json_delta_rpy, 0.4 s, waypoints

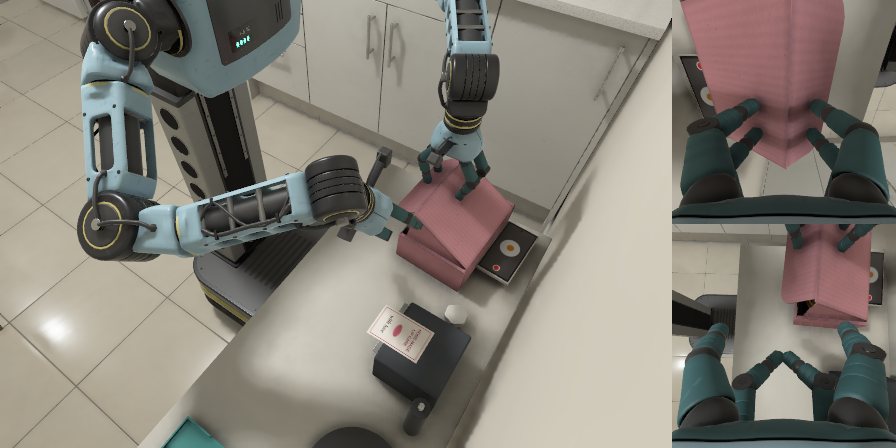R 470 -143 160, -2 54 -84, 100 3 0, 112, tips 19 -66 131, 19 64 132, -19 5 131, -19 -8 133. L 523 31 128, 3 0 -100, -100 8 -3, 51, tips 18 34 131, 19 -33 131, -19 -33 131, -19 34 131. Base. Camera 686 -554 755, -36 49 -80, 82 57 -2

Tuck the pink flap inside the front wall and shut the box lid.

{"right": {"position": {"x": 0.5, "y": -0.1, "z": -0.1}, "index": {"index_x": 0.0, "index_y": -0.2, "index_z": 0.1}, "middle": {"middle_x": 0.0, "middle_y": -3.2, "middle_z": -1.7}, "ring": {"ring_x": 0.0, "ring_y": 4.2, "ring_z": -1.5}}, "left": {"position": {"x": 6.0, "y": 3.1, "z": 6.5}, "rotation": {"roll": 1.1, "pitch": 13.4, "yaw": 0.4}, "grip": 0.94, "thumb": {"thumb_x": 0.0, "thumb_y": 29.8, "thumb_z": -1.4}, "index": {"index_x": 0.0, "index_y": -25.6, "index_z": 0.0}, "middle": {"middle_x": 0.0, "middle_y": -26.5, "middle_z": 0.0}, "ring": {"ring_x": 0.0, "ring_y": 29.8, "ring_z": -0.8}}, "base": {"forward": -0.1, "left": -0.2, "turn_left": 0.0}}
